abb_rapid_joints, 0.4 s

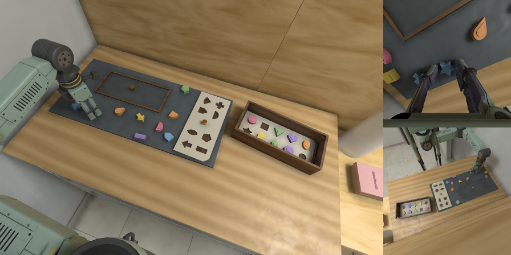R joints -93 95 84 94 85 95 25, 604 382 40, 0 0 -100, -45 -89 0, 42. Torso joints 618. Base. Camera 321 -78 660, 48 12 -87, 33 -94 5
MoveAbsJ [-92.5,94.9,84.5,94.0,84.6,95.2,24.8], vmax, fine, tool0;
g_MoveTo 42.4;
Set_torso [617.7];
Set_base [0.0,0.0,0.0];

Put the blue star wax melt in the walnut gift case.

MoveAbsJ [-92.6,94.6,84.7,94.2,84.9,95.0,24.8], vmax, fine, tool0;
g_MoveTo 22.4;
